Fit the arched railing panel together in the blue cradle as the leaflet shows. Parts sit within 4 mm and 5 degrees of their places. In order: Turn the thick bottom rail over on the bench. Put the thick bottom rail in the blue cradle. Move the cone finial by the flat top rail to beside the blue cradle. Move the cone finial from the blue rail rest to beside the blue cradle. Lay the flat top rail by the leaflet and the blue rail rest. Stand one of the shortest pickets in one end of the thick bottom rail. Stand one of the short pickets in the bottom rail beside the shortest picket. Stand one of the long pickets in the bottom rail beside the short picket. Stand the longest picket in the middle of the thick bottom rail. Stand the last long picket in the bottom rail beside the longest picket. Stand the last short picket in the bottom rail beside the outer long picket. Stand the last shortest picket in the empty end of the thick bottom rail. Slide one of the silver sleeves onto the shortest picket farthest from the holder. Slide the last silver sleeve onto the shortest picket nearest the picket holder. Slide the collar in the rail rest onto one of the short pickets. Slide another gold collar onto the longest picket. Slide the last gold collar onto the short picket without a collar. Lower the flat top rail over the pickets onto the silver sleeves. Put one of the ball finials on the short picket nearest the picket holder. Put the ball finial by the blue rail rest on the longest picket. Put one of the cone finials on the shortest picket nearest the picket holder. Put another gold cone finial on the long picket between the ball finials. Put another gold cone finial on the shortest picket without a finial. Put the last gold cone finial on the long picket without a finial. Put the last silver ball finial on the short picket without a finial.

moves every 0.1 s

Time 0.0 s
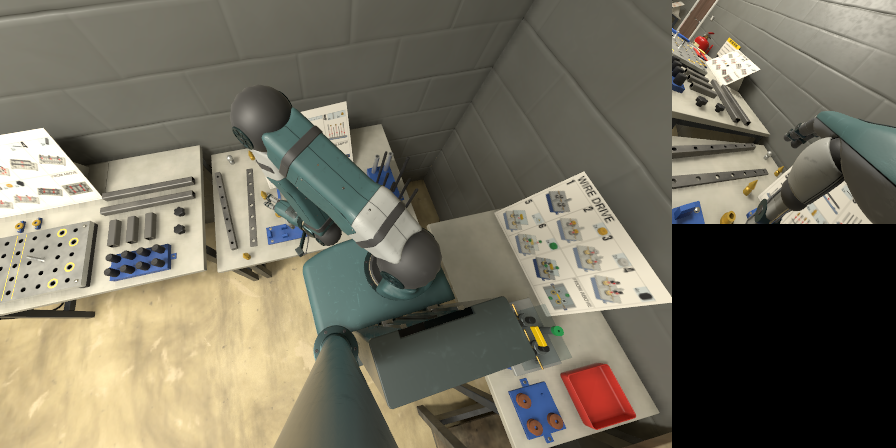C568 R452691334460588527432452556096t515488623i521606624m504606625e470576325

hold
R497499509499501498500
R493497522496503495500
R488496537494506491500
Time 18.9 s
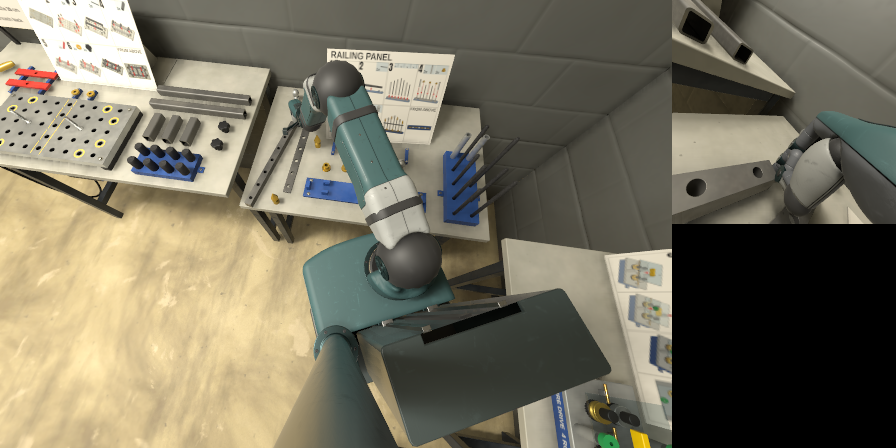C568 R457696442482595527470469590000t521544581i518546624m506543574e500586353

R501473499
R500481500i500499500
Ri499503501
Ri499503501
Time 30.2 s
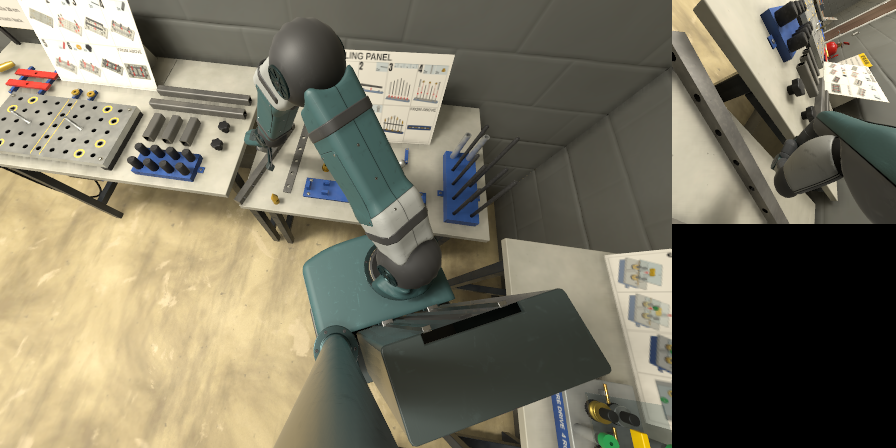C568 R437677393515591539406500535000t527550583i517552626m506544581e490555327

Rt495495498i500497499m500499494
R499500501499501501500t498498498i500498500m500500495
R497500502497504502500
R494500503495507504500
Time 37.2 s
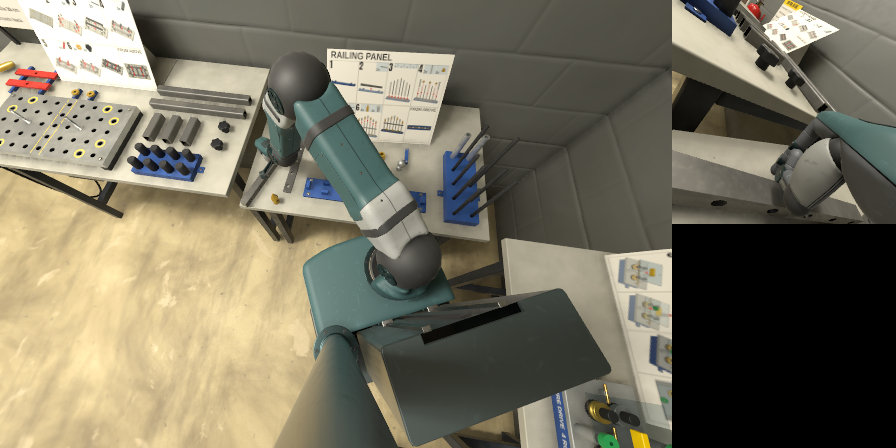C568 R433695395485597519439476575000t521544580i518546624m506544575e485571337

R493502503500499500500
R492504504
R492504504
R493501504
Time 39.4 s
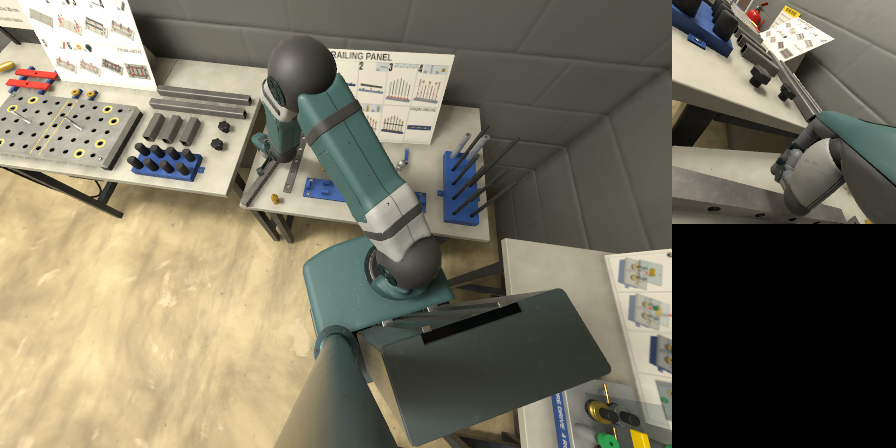C568 R433686392484597519438476575000t521544580i517546624m506544575e487563333

Rt497482538i497538505
Rt494454542i496549501
Rt495449527i499545496
Rt498461507i501528495
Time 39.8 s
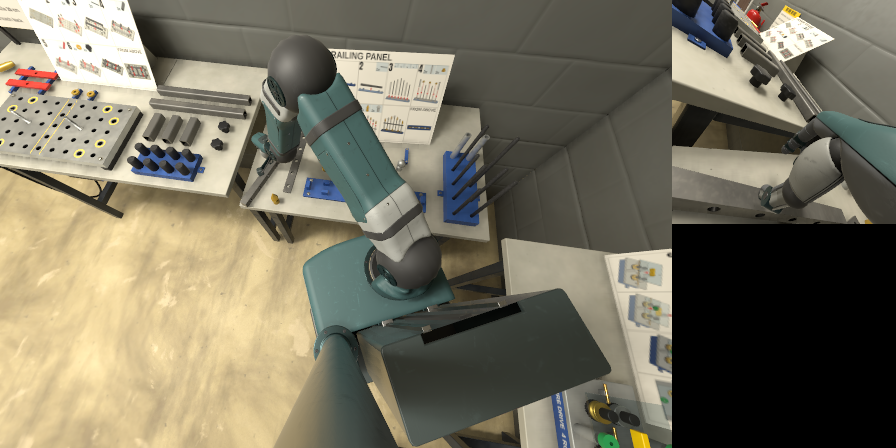C568 R433686392484597519438476575046t516507626i514592627m506544575e487563333

Rt499481497
Rt500492498
hold
hold
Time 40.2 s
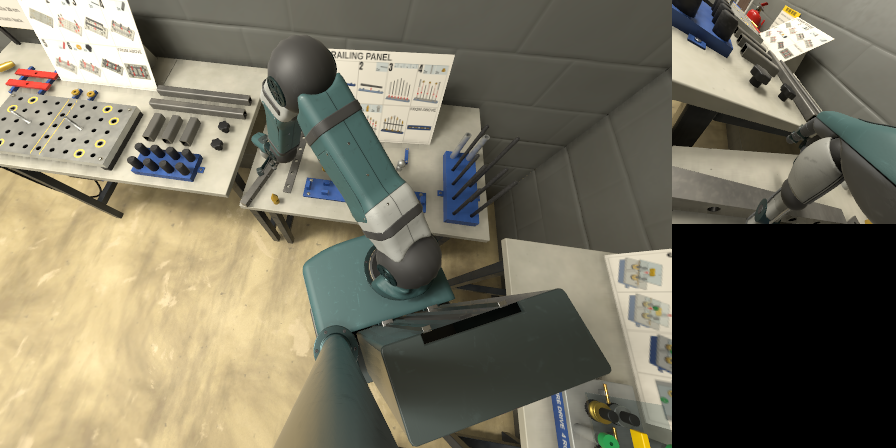C568 R433686392484597519438476575071t515488623i515606624m506544575e487563333

R503497501503497498500t500511501i500489501
R506495503507494495500
R509492505511492493500t500514501i500487501
R510491506513491492500t500511500i500487500
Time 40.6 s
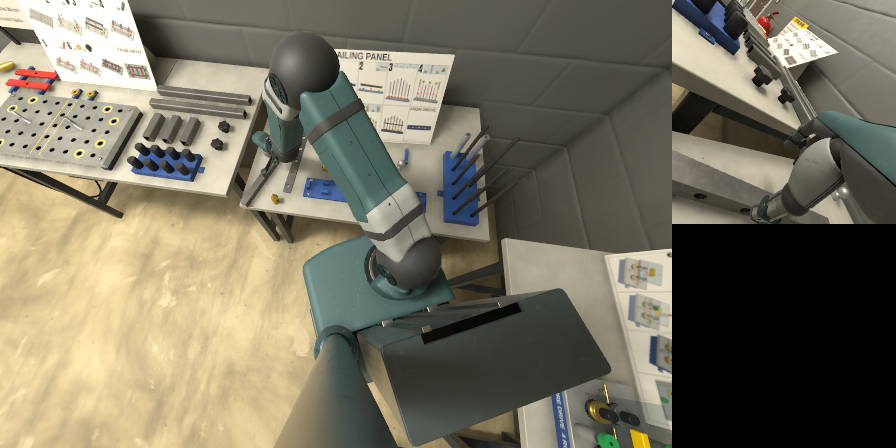C568 R436684393489595528430473566051t515501625i516592625m506544575e488562332

R511491507514490491500t500512500i500487500
R512494507514490490500t500512500i500488500
R511500506514490490500t500511500i500495500
R509508505513491491500t500503500i500495500
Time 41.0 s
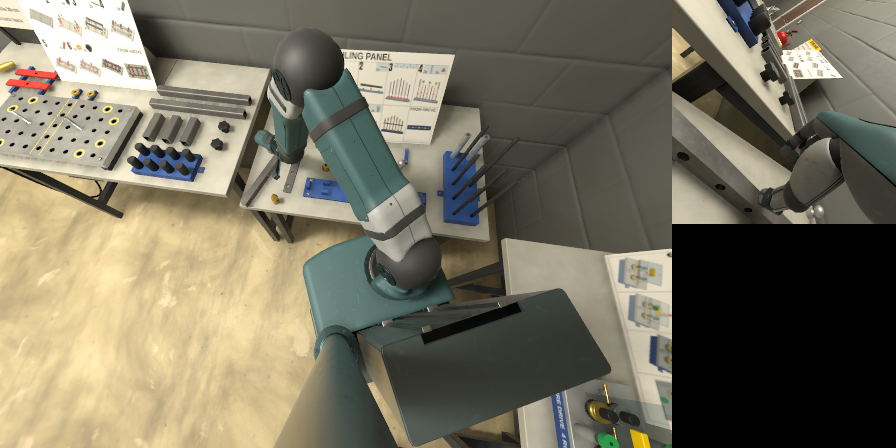C568 R440682397497589546418471550031t515515625i516579625m506544575e490561333

R506517503509494493500t500502500i500496500
R504521501506496496500t500502500
R501515500t500503500
Ri500497500
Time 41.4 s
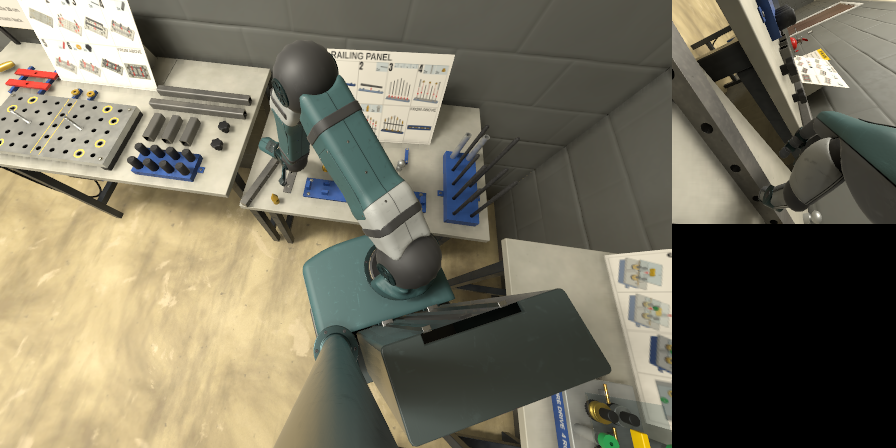C568 R442688397499585552414472543028t515517625i516575625m506544575e488567336

R500501500500500500500t500508499i500491499m500500497
Rt500503500i500497500m500500499
R500502500t499500500i500501500m500500501
R500508500t500499500i500503500m500500502
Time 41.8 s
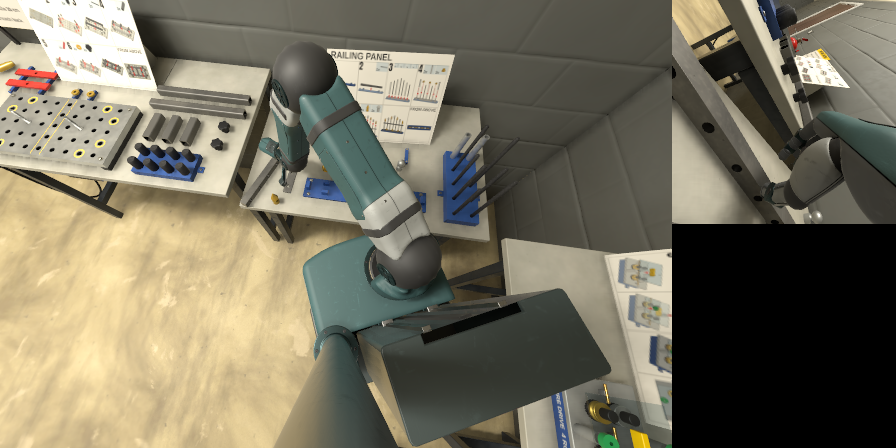C568 R442689397499585552414472543023t515520624i516572625m506544574e488567336

R500516500m500500501
R500521500t500501500i499500500
R500520500
R500512500
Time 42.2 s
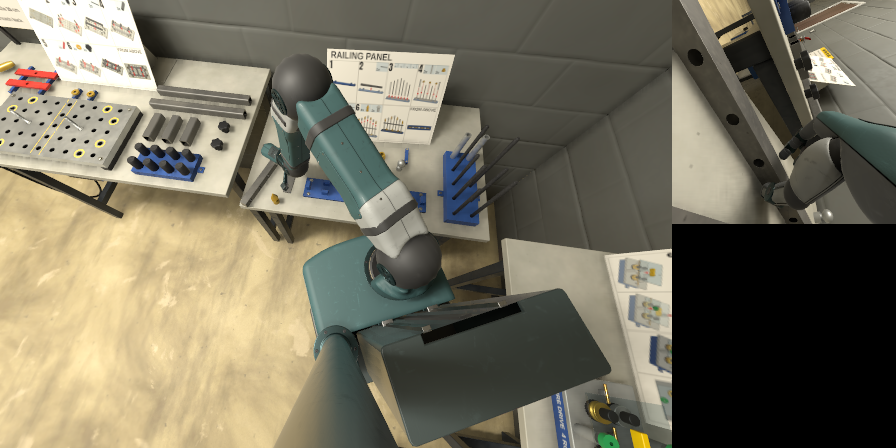C568 R442697398499585552414472544023t515521624i515573625m506544574e486573339

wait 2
R500501500
hold
R500502500
Rt501500500
R500501500
hold
Rt501504500i500496500
hold
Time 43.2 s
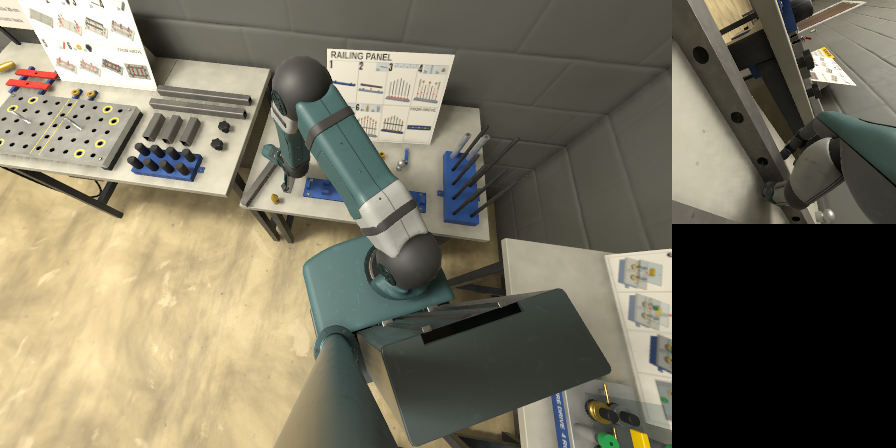C568 R442697398499585552414472544021t514522624i515573625m506543574e485574339

Ri500496500
Rt500504500i500496500
Ri500496500
Rt500503500i500495500
